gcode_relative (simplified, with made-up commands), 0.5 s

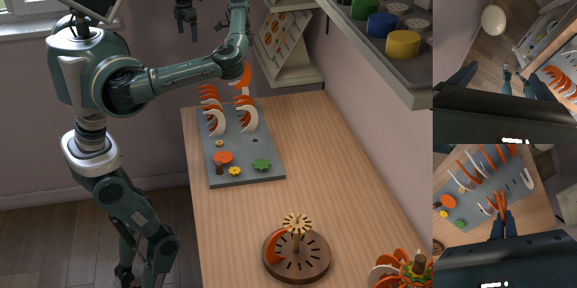R 528 -115 1112, 1 0 -100, 70 71 1, 5. L 507 260 1105, 0 0 -100, 0 -100 0, 110. Base. Camera -308 -1430 1902, 38 71 -59, 85 -52 -7

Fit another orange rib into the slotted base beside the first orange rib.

T1 G91 G1 X-63.8 Y-109.1 Z16.5 A0.4 B0.1 C-29.9 S0.0
